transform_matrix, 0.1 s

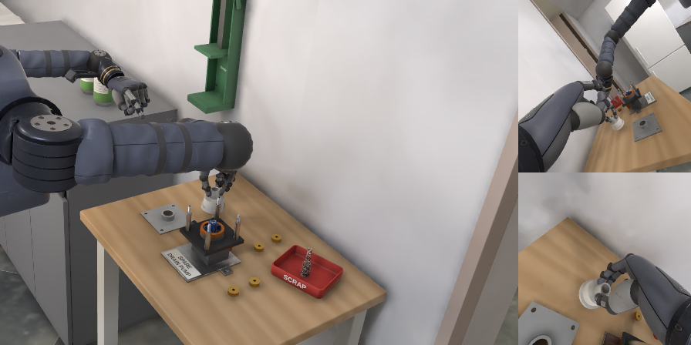R 603 -1 79, 1 0 -100, 100 -5 1, 15, tips 15 32 124, 24 61 125, 6 63 125, -10 40 60, -21 40 54. L 502 222 201, 3 -64 -77, -3 77 -64, 0, tips 32 -78 95, 29 -109 121, 6 -40 64, -10 -38 59, -22 -37 55. Camera -302 -1082 958, 61 62 -50, 76 -64 12
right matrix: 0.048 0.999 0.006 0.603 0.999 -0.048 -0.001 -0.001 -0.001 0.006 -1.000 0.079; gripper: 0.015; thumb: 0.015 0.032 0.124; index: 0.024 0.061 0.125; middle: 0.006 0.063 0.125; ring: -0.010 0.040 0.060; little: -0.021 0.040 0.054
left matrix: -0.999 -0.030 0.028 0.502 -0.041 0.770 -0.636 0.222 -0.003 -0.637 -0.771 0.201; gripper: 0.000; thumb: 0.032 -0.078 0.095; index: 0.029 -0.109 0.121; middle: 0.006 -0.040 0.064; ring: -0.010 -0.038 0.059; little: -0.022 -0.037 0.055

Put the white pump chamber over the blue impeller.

right matrix: 0.047 0.999 0.003 0.602 0.999 -0.047 -0.001 0.000 -0.001 0.003 -1.000 0.086; gripper: 0.001; thumb: 0.017 0.050 0.118; index: 0.023 0.053 0.122; middle: 0.005 0.054 0.121; ring: -0.010 0.040 0.058; little: -0.021 0.040 0.053
left matrix: -0.999 -0.030 0.029 0.501 -0.042 0.770 -0.636 0.222 -0.003 -0.637 -0.771 0.200; thumb: 0.033 -0.079 0.094; index: 0.029 -0.110 0.122; little: -0.021 -0.037 0.055
